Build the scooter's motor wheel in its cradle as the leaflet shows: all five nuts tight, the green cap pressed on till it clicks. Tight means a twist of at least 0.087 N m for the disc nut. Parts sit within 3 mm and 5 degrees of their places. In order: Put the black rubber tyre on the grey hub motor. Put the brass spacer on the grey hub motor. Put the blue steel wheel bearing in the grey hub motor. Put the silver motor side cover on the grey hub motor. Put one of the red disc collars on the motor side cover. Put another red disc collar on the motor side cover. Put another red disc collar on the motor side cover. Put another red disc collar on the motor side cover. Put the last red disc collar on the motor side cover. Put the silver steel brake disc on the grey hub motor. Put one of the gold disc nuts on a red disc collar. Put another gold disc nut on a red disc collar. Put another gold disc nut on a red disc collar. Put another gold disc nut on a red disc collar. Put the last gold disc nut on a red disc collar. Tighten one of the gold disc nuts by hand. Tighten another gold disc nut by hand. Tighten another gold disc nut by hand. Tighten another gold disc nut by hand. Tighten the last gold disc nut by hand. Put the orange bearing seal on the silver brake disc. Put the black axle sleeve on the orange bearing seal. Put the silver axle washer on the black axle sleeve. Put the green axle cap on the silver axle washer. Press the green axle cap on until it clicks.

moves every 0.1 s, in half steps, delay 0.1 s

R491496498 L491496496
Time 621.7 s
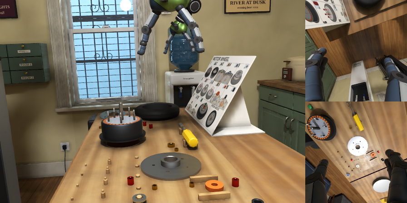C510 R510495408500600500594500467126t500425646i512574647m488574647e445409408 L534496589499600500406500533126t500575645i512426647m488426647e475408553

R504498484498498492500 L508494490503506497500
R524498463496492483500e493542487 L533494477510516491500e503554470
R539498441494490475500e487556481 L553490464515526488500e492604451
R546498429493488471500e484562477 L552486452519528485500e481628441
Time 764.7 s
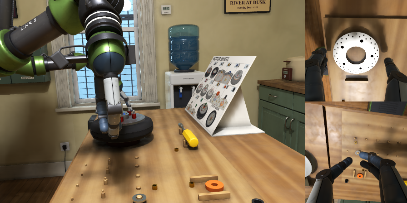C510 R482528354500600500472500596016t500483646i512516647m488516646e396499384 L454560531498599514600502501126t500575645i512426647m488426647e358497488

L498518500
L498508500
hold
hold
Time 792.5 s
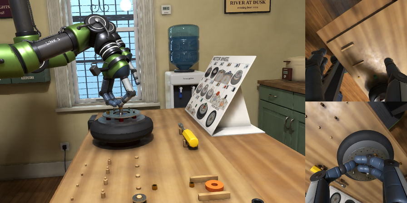C510 R473536434501600500419500559000t500492630i512505629m488509632e393499391 L465528539500600500587500451126t500575645i512426647m488426646e383499500

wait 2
R500506498500500502500
R500514498
R500518498
R498516499
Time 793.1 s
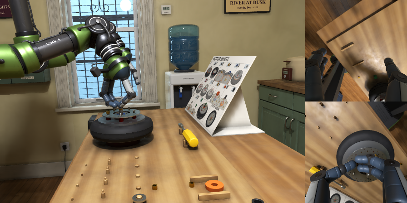C510 R473538434500600501419499559000t500492630i512506629m488509632e393499391 L465528539500600500587500451126t500575645i512426647m488426646e383499500

R498512499
R498510499
hold
hold
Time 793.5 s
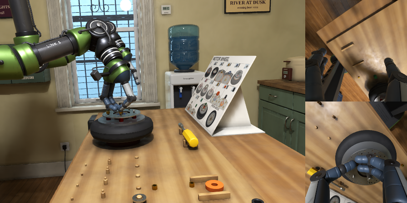C510 R473540434500600501419499559000t500492630i512506629m488509632e393499391 L465528539500600500587500451126t500575645i512426647m488426646e383499500

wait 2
R498502499
R498504499
R498506499
R498506499
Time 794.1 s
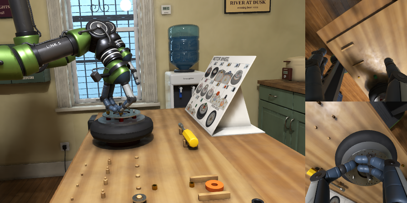C510 R473540434500600501419499559000t500492630i512506629m488509632e393499391 L465528539500600500587500451126t500575645i512426647m488426646e383499500

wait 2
Rm500497499
Rt500501500m500499500
Rt500499500i500501500m500501500
Rt500497500i500503500m500502500
Rt500496500i500504500m500504500
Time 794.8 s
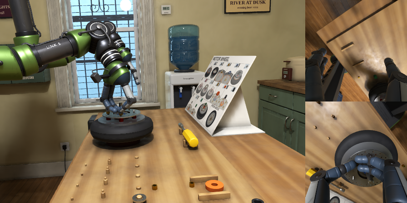C510 R473541434500600501419499559000t500492629i512507629m488510632e393499391 L465528539500600500587500451126t500575645i512426647m488426646e383499500

Rt500495500i500505500m500505500
Rt500493500i500507500m500505499
Ri500506501
hold
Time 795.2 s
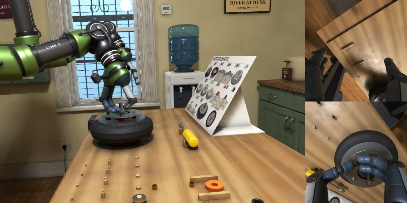C510 R473541434500600501419499559012t500485629i512513629m488515631e392499391 L465528539500600500587500451126t500575645i512426647m488426646e383499500

Rt500499500
R500496498
R502482491
R509468477500502500500
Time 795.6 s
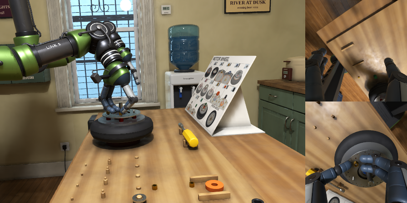C510 R473541434500600501419499559016t500483629i512516630m488516631e393499391 L465528539500600500587500451126t500575645i512426647m488426646e383499500

R523472443500506500500
R537484408500510500500
R546504381498514500500
R551514369498514500500
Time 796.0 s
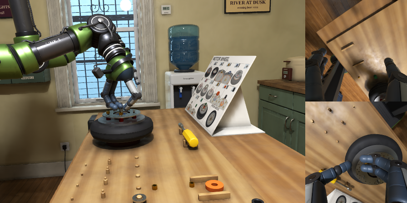C510 R478537422499600501422499562016t500483629i512516630m488516631e392499389 L465528539500600500587500451126t500575645i512426647m488426646e383499500

R552524365498514499500
R552530365500514498500
R551534367500516498500
R551538369500516498500
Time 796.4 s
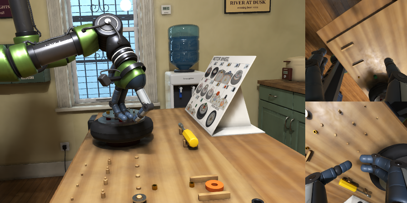C510 R487542401499600501427499568016t500483629i512516630m488516631e393499388 L465528539500600500587500451126t500575645i512426647m488426646e383499500

R551542369498516499500
R550546372498514499500
R544546388498514499500
R536544406498512499500
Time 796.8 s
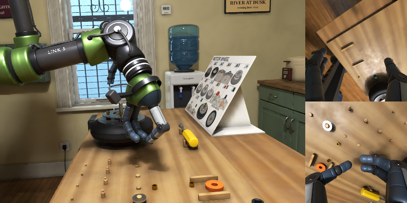C510 R495549381499600501433499574016t500483629i512516630m488516631e398499387 L465528539500600500587500451126t500575645i512426647m488426646e382499500

R526538433
R516532457500506498500
R507520478
hold
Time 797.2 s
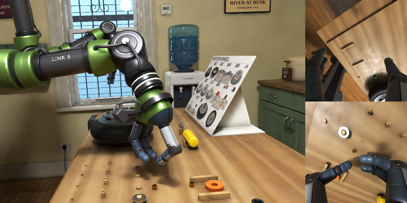C510 R499555372499600501436499577016t500483629i512516630m488516631e402498386 L465528538500600500587500451126t500575645i512426647m488426646e382499500

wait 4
R498500500
hold
hold
R498518500500492500500t500497500i500503500m500503500
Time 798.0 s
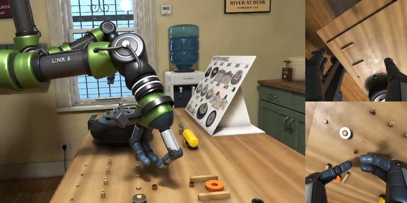C510 R499555371500600500436500577016t500483629i512516630m488516631e401498386 L465528538500600500587500451126t500575645i512426647m488426646e382499500

R498538500500484500500
R498550500500484500500i500503500
R498548500500488500500
R498536500
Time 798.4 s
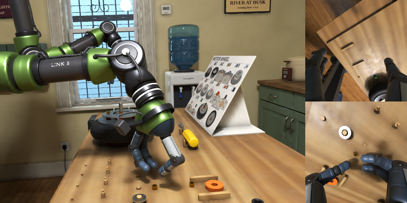C510 R499561372499600500431499573022t500480629i512519630m488519631e401498386 L465528538500600500587500451126t500575645i512426647m488426646e382499500

R498526499
R498516499500498498500
hold
hold
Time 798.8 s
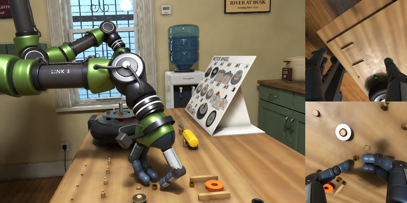C510 R499566371500600500430500571022t500480630i512519630m488519631e401498386 L465528538500600500587500451126t500575645i512426647m488426646e382499500

hold
hold
Rt500505500i500495500m500495500
R500498500
Rt500505500i500495500m500495500
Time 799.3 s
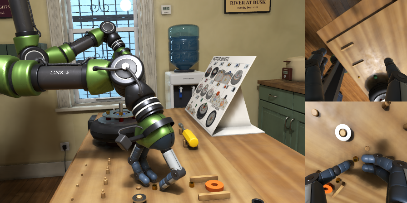C510 R499566371500600500430500571018t500482630i512517630m488517631e401498386 L465528538500600500587500451126t500575645i512426647m488426646e382499500

Rt500505500i500495500m500495500
R498498499t500505500i500495500m500495500
Rt500505500i500495500m500495500
Rt500505500i500495500m500494500
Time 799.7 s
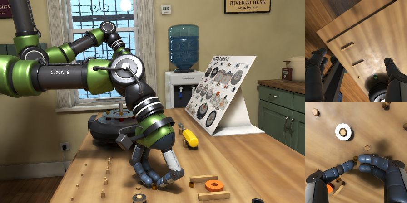C510 R499566371500600500430500571005t500488630i512511631m488511631e401498386 L465528538500600500587500451126t500575645i512426647m488426646e382499500

Rt500505500i500495500m500494500
Rt500501500i500499500m500499500
Rt500502498i500498498m500500498
hold
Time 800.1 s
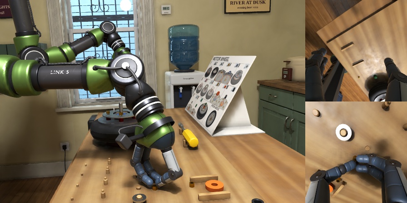C510 R499566371500600500430500571000t500491630i512509631m488507631e401498386 L465528538500600500587500451126t500575645i512426647m488426646e382499500

Rt500503498i500496498m500498499
hold
Rt500502499m500499500
R498496500
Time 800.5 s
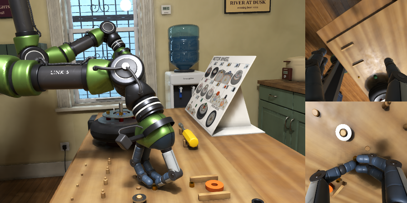C510 R499566371500600500430500571000t500491629i512509631m488505630e401498386 L465528538500600500587500451126t500575645i512426647m488426646e382499500

R498488500
R499474502
R494456518
R491440537
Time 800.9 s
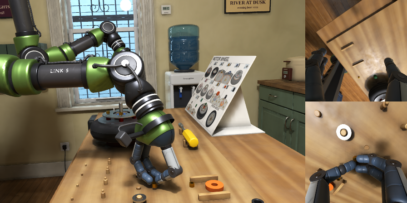C510 R499561373500600500430500571000t500491629i512509631m488505629e400498386 L465528538500600501587500451126t500575645i512426647m488426646e382499500

R482432568
R476432593
R471438613500498502500
R469444621
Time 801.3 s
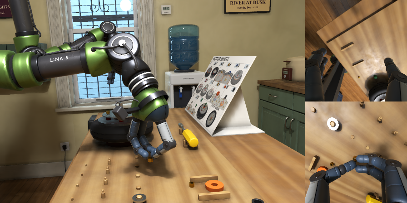C510 R496552385500600500429501571000t500491629i512509631m488505629e398499387 L465528538500600501587500451126t500575645i512426647m488426646e382499500

R470448625
R468452628t500503499
R468456628500498500500
R469458630
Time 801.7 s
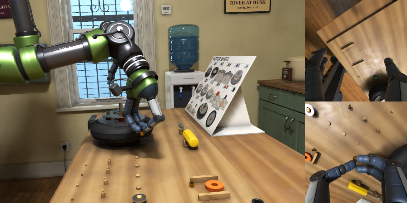C510 R491544406500600499429501570000t500491630i512509631m488505629e398499390 L465528539500600501587500451126t500575645i512426647m488426646e383499500

R467462630
R467464630502498501500
R467466632
R467470632
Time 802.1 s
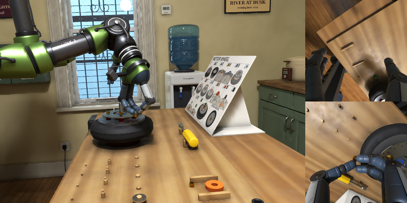C510 R486538427500600499428501569000t500492630i512509631m488505629e401498395 L465528539500600501587500451126t500575645i512426647m488426646e383499500

R467474630
R468480626500498500500
R472486610
R477494588
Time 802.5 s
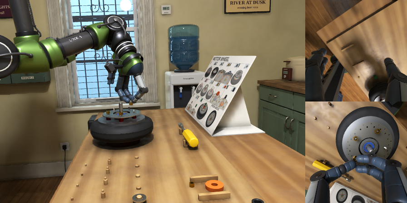C510 R482534448500600499427501569000t500492630i512509631m488505629e406496404 L465528539500600500587500451126t500575645i512426647m488426646e382499500

R482504560
R488514534502500501500
R494512516
hold
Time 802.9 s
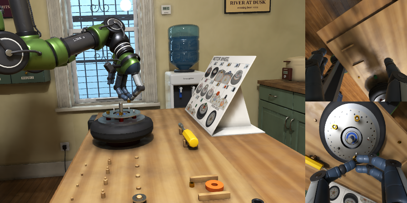C510 R480536456500600500427500569000t500492630i512509631m488505629e407494407 L465528539500600500587500451126t500575645i512426647m488426646e382499500

hold
hold
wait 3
R499498494
hold
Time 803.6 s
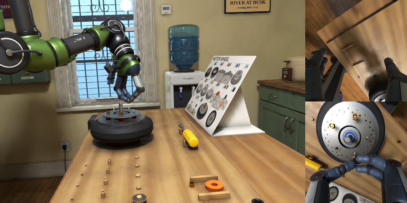C510 R480536457500600500427500569000t500492630i512509631m488505629e407494407 L465528539500600500587500451126t500575645i512426647m488426646e382499500

hold
hold
hold
R498506499
R495514497
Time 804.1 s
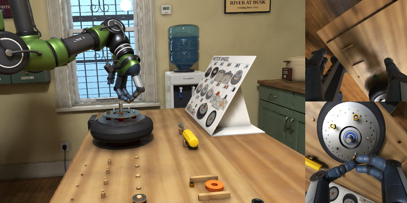C510 R480536456500600500427500569000t500492630i512509631m488505629e407495407 L465528539500600500587500451126t500575645i512426647m488426646e382499500

R495518497
R495516497
R498512499
R498508499
